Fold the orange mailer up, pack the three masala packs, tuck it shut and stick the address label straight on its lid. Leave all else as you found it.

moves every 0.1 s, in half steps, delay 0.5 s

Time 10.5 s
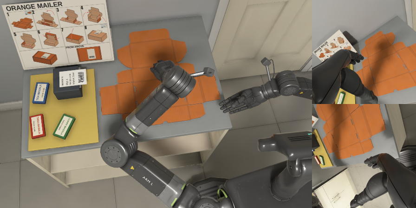C565 R571759367411504455487593533096t515488623i521606624m504606625r487607622l472604602e690759368 L514732376500600500529500404096t515512623i521394624m504394625r487393622l472396602e474735316

R451410588382540551500e457510524
R454402608385540554500e447504530
R458404621387538553500e437500533
R463412628389538552500e428494536
R469434626390538550500e425492533
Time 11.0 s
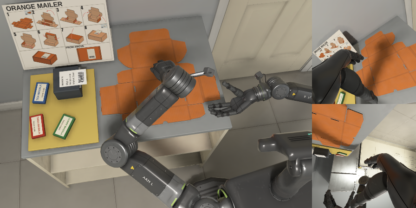C565 R561754376407466513464577448096t515488623i521606624m504606625r487607622l472604602e691762367 L514731376500600500529500404096t515512623i521394624m504394625r487393622l472396602e474735316

R472460618392536543500e423488529
R474486605395536538500e425486527
R474512588394534531500
R471530568397534526500
R467534546402530522500
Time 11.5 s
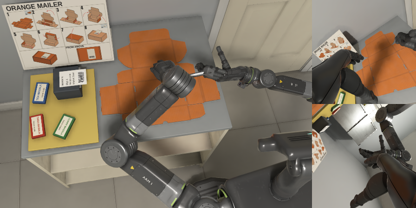C565 R552733406436476573428487432096t515488623i521606624m504606625r487607622l472604602e677762374 L514732376500600500529500404096t515512623i521394624m504394625r487393622l472396602e474735316

R462534520405526519500e424472512
R461532499412522516500e429466508
R475546490416526509500e441468506
R503574497421534499500e456476503
R529592503426538490500e473482501
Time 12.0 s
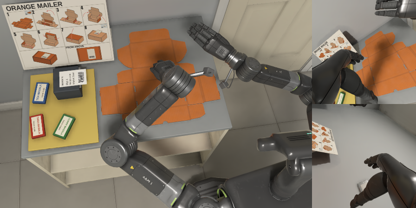C565 R546737430460537584427431495096t515488623i521606624m504606625r487607622l472604602e660758381 L514732376500600500529500404096t515512623i521394624m504394625r487393622l472396602e474735317

R542590500434540488500e481484500
R545582490440538485500e484486502
R545570484448536485500e485486501
R544558480454534485500e485488501
R541546477460530484500e487488500
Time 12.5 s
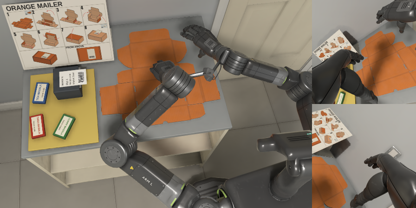C565 R542755429475586544441451564096t515488623i521606624m504606625r487607622l472604602e643751382 L514732376500600500529500404096t515512623i521394624m504394625r487393622l472396602e474734316

R536536476465526485500e487490500
R532528476470522487500e487490500
R526522478475518490500e489494500
R521514482482514492500e491494499
R517508488487510492500e491496499
